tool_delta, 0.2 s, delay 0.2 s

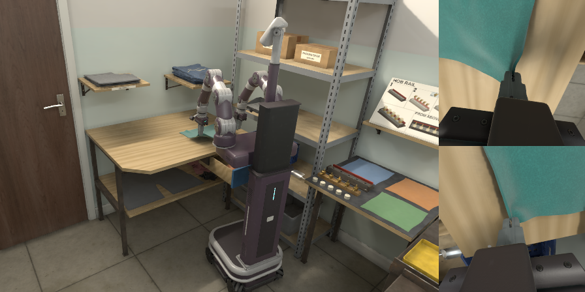R 196 885 2196, -6 100 6, -62 -9 78, 2. L -78 857 1985, -3 100 5, 56 6 -82, 3. Base. Camera 1744, 3 43 90, 100 -6 0

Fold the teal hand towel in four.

R518497441500500500499 L485510464503500493498 B500500500
